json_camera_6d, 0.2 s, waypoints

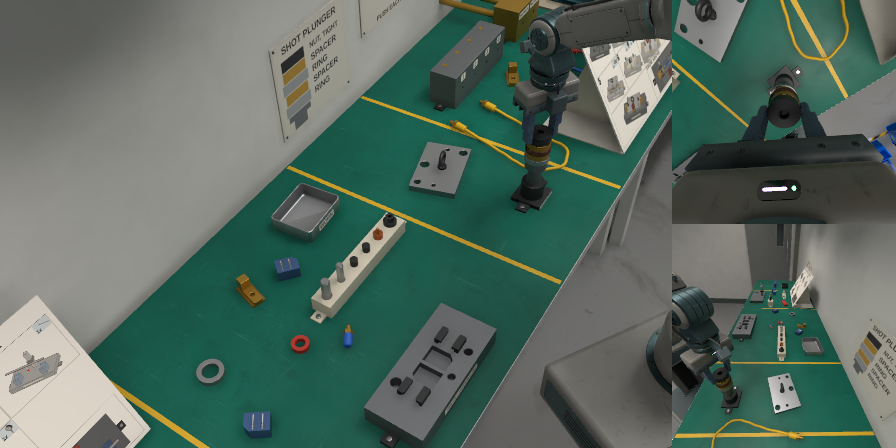R 395 -176 1448, 8 69 72, 93 -32 20, 45. Base. Camera 1117, -8 -69 -72
{"arm": {"position": [0.395, -0.176, 1.448], "rotation": [-0.368, -0.647, 0.668, 0.926, -0.317, 0.202], "gripper": 0.045}, "base": [0.000, 0.000, 0.000]}

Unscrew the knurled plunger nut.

{"arm": {"position": [0.397, -0.176, 1.448], "rotation": [-0.531, -0.577, 0.620, 0.843, -0.431, 0.322], "gripper": 0.035}, "base": [0.000, 0.000, 0.000]}
